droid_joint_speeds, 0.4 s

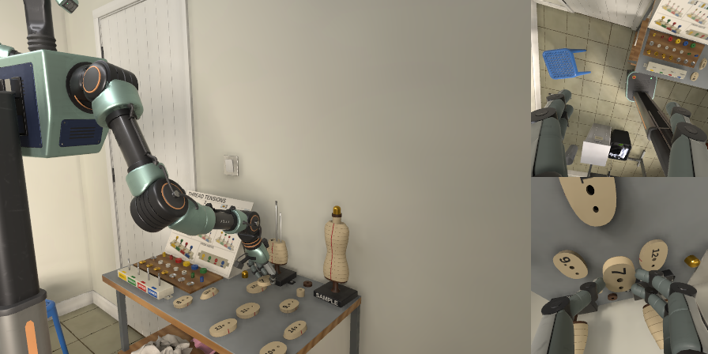R joints -13 33 86 31 -48 -70, 433 -451 81, 43 -5 -90, 33 94 11, 37, tips 0 -28 146, 12 29 147, -12 24 146. L joints 13 120 139 -60 77 -48, 314 326 548, 0 0 -100, 0 -100 0, 126, tips 0 75 145, 12 -74 147, -12 -74 147. Torso joints 925. Base. Camera -498 -995 591, 85 50 -16, 50 -87 -2

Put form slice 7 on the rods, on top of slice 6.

[0.06, 0.06, 0.60, -0.44, -0.71, 1.12, 0.83, 0.000, 0.000, 0.000, 0.000, 0.000, 0.000, 0.000, 0.000, 0.000, 0.00, 0.00, 0.00, 0.00, 0.00, 0.00, 0.00, 0.000, 0.000, 0.000, 0.000, 0.000, 0.000, 0.000, 0.000, 0.000, 0.000, 0.000, 0.000, 0.000]
